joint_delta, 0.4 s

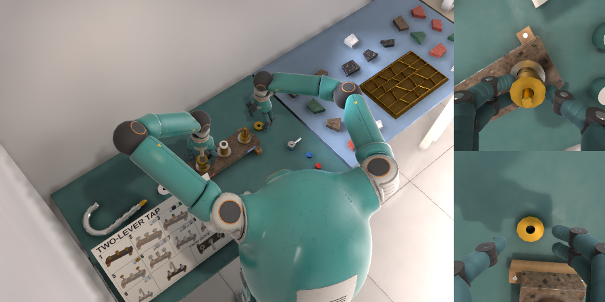R joints 95 32 -81 71 -91 80 28, 543 -45 59, 0 -1 -100, -86 -51 0, 53, tips 0 -35 145, 12 34 146, -12 35 147. L joints 127 71 -125 124 -79 54 145, 387 225 115, 0 1 -100, 18 98 1, 32, tips 0 25 145, 12 -24 146, -12 -25 146. Torso joints 463. Base. Camera -454 367 1545, 51 -14 -85, -26 -97 1

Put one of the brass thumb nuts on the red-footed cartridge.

R500499500499500500499501t500500500i500500500m500500500 L482490497496481484511485t500479492i500517495m500517495 B500500500
